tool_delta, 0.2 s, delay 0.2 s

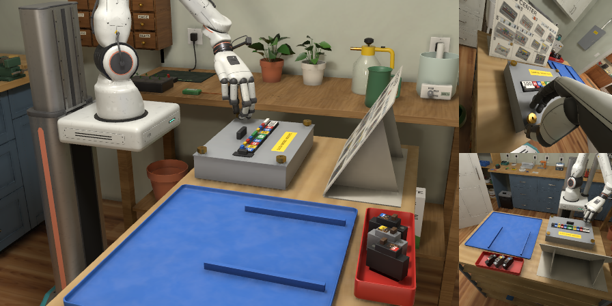R 29 496 1663, 0 100 -1, 43 0 -90, 41, tips 21 35 176, 34 97 178, 9 98 178, -14 57 94, -30 56 85. Base. Camera 599, -1 36 93, 100 2 0

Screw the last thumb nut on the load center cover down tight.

R500500507500501500500t500500500i500500500m500500500r500500500l500500500 B500500500
